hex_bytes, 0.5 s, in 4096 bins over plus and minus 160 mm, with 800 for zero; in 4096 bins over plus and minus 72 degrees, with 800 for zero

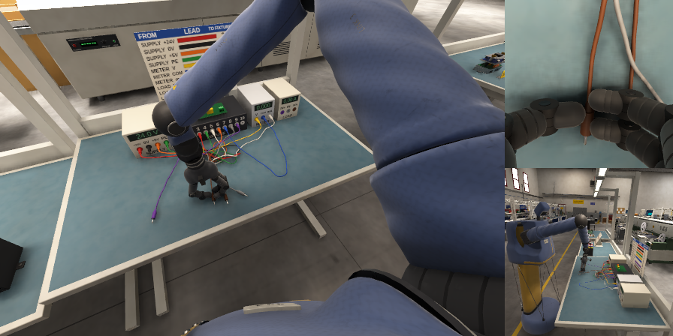R -152 632 425, 16 99 -2, 95 -15 27, 3, tips 0 -15 158, 15 9 160, -15 12 161. Base. Head -15 48. Camera 639, 0 75 67, 100 0 0

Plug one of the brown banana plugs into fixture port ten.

7FE80C797800800800FFF80082C7E98007D37E58007D27EE800800800800800
